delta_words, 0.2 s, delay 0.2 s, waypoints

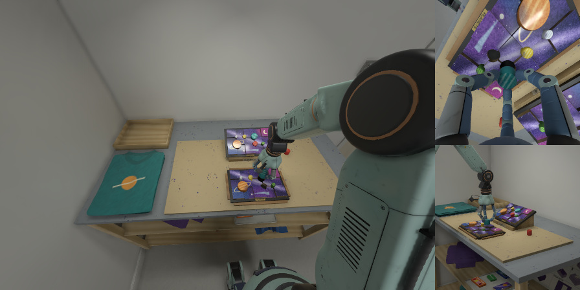R 219 589 368, 0 100 0, -30 0 95, 32, tips 0 -25 146, 21 12 146, -21 12 146. Base. Camera 678, 0 74 68, 100 0 0

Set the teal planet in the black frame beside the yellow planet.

R left 1 down 14 cw 1 close 15t500502499i497498499m503498499
